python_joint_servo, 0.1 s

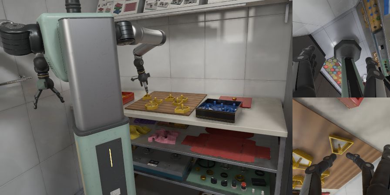R joints 76 72 -95 80 -72 -15 124, 477 -603 85, 2 -24 -97, 90 -41 12, 24, tips 0 -21 145, 23 102 129, 0 20 147, -23 103 129. L joints 113 28 -127 132 -58 -1 -85, 371 135 166, 0 0 -100, -4 -100 0, 126, tips 0 76 145, 23 -74 147, 0 -74 147, -23 -74 147. Torso joints 786. Base. Camera -961 277 495, 82 -50 -27, -53 -84 -7
right.servo_j([1.318, 1.252, -1.655, 1.396, -1.249, -0.266, 2.157])
right.gripper.move(0.024)
right.move_thumb(0.000, -0.021, 0.145)
right.move_index(0.023, 0.102, 0.129)
right.move_middle(0.000, 0.020, 0.147)
right.move_ring(-0.023, 0.103, 0.129)
left.servo_j([1.973, 0.484, -2.217, 2.309, -1.004, -0.026, -1.481])
left.gripper.move(0.126)
left.move_thumb(0.000, 0.076, 0.145)
left.move_index(0.023, -0.074, 0.147)
left.move_middle(0.000, -0.074, 0.147)
left.move_ring(-0.023, -0.074, 0.147)
torso.move(0.786)
base.move(0.000, 0.000, 0.000)

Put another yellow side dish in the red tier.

right.servo_j([1.297, 1.242, -1.660, 1.377, -1.221, -0.264, 2.149])
right.move_thumb(0.000, -0.022, 0.145)
